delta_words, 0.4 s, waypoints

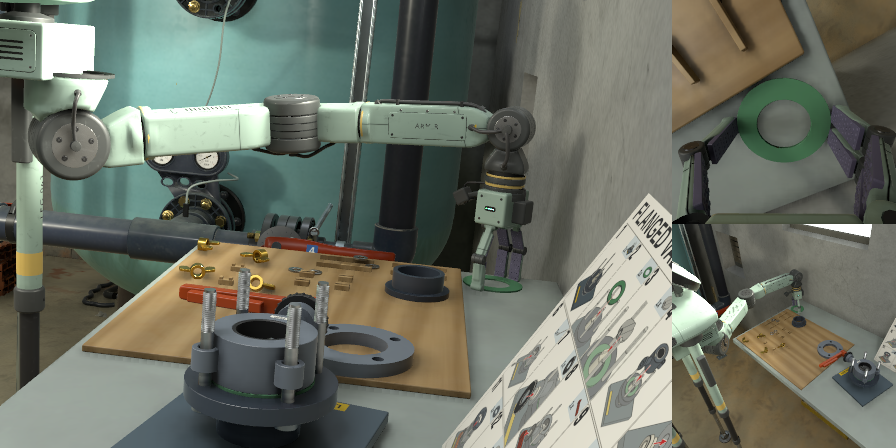R 288 366 1437, 0 100 0, 59 0 80, 95. Base. Camera 376, 2 20 98, 100 -8 0

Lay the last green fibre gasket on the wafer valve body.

R up 65 away 1 close 4 B500500500
